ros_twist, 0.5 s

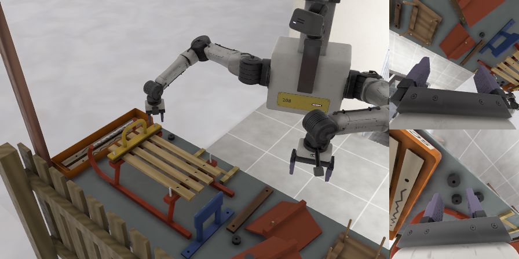R 54 -694 88, 0 0 -100, -44 90 0, 49. L 599 63 436, 0 0 -100, 0 -100 0, 94. Base. Camera 1547 21 1298, -75 -26 -62, -31 95 -2

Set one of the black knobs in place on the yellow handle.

right_twist: {linear: {x: -0.011, y: -0.006, z: -0.014}, angular: {x: 0.00, y: 0.01, z: 0.10}}
right_gripper: {position: 0.049}
left_twist: {linear: {x: 0.000, y: 0.000, z: 0.000}, angular: {x: 0.00, y: 0.00, z: 0.00}}
left_gripper: {position: 0.094}
cmd_vel: {linear: {x: 0.000, y: 0.000}, angular: {z: 0.000}}
